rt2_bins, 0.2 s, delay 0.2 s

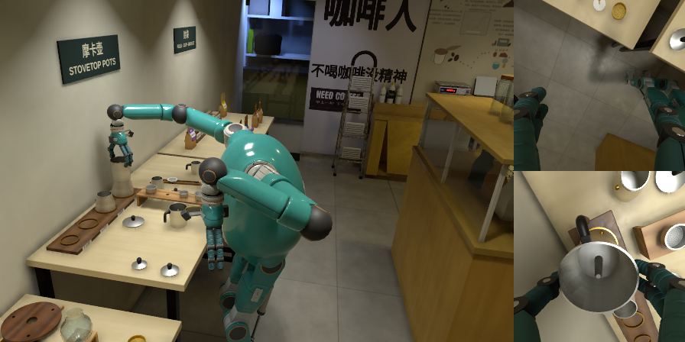R 549 -382 1036, -1 0 -100, -73 68 0, 83, tips 0 -52 145, 12 48 146, -12 48 146. L 200 489 1110, 0 1 -100, 3 -100 -1, 126, tips 0 75 145, 12 -74 147, -12 -74 147. Base. Camera 289 1392 1734, -20 -90 -39, -98 20 5

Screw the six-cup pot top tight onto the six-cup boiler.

0 129 128 128 128 127 43 118 128 128 128 128 128 128 128 128 128 128 128 128 128 128 128 0 128 128 128 128 128 128 128 128 128 128 128 128
